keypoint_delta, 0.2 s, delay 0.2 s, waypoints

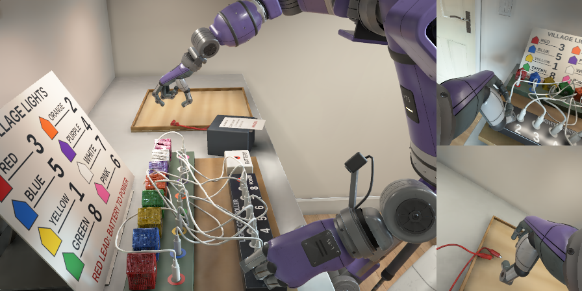R -147 404 1233, 0 100 0, -99 0 16, 35, tips 15 12 111, 15 81 112, 6 44 74, -10 41 66. L 53 396 482, -45 70 56, 80 4 60, 0, tips 18 -35 107, 19 -55 108, 6 -44 63, -10 -42 56. Base. Camera 465, -1 40 92, 100 1 0

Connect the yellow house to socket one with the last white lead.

R500500500499499499499499499i500500500m500500500r500500500 L500507501497502496504502501t502480487i504519485m500500500r500500500 B500499500
